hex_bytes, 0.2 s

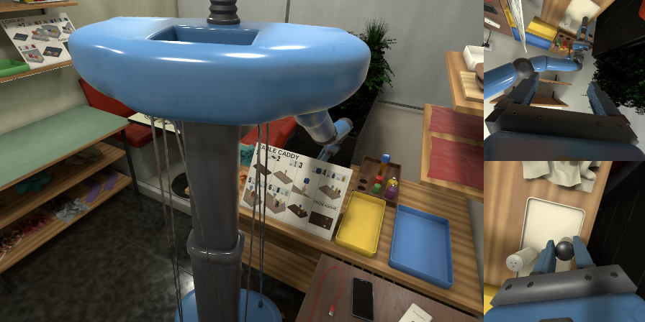R 436 834 1249, -33 94 3, 9 0 100, 35. L 118 478 1216, 83 53 -16, 19 0 98, 94. Base. Camera 915, 1 56 83, 100 -2 0

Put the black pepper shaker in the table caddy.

784758700800800800AA8800800800800800800000800800800
